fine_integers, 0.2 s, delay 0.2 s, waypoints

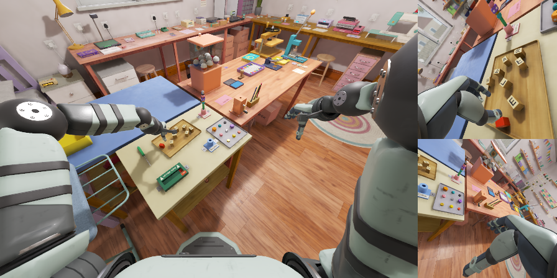R 478 -294 270, 0 0 -100, 100 0 0, 81, tips 13 -10 103, 18 89 104, 3 90 105, -11 90 102. L 605 225 72, 0 0 -100, -99 -14 0, 20, tips 12 -16 104, 13 -62 106, 5 -36 63, -9 -34 56. Camera 131 0 616, 64 0 -77, 0 -100 0
47820,-29412,26972,-22221,-22207,18,8060,1252,-1034,10329,1775,8898,10428,330,8962,10528,-1055,8989,10218,60511,22543,7233,-23734,20520,37,2021,1237,-1649,10441,1282,-6216,10550,538,-3644,6257,-869,-3363,5568

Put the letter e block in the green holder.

47818,-29393,26972,-22212,-22205,4,8060,1251,-1032,10330,1776,8897,10428,329,8961,10529,-1056,8988,10219,59652,20058,6941,-23876,20373,29,2047,1252,-1617,10442,1280,-6225,10548,553,-3613,6256,-869,-3337,5605
